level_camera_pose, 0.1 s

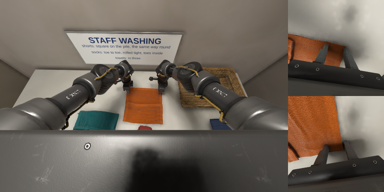R 132 803 464, -1 100 0, 4 0 100, 45. L -129 802 470, 0 100 0, 4 0 100, 44. Base. Head 0 63. Camera 818, 0 89 46, 100 0 0
R533701366499600500504500600045 L468701368500600500504500600044 B500500500 E500500

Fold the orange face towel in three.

R533701366499600500504500600040 L468701367500600500504500600038 E499500
